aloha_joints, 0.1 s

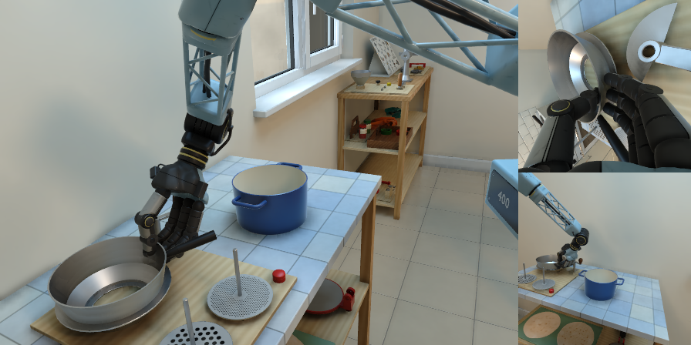R joints -9 59 -48 103 93 75 40, 766 -134 88, 36 52 -77, -46 -62 -64, 0, tips 0 -12 175, 30 7 176, 0 12 178, -30 7 177. Torso joints 589. Camera 463 507 520, 12 -91 -39, -99 -10 -7
[-0.162, 1.038, -0.833, 1.789, 1.620, 1.312, 0.699, 0.00, 0.000, -0.012, 0.175, 0.030, 0.007, 0.176, 0.000, 0.012, 0.178, -0.030, 0.007, 0.177, 0.589]

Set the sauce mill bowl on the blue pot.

[-0.165, 1.005, -0.842, 1.794, 1.595, 1.319, 0.718, 0.00, 0.000, 0.006, 0.166, 0.030, 0.000, 0.173, 0.000, -0.001, 0.172, -0.030, 0.000, 0.173, 0.589]
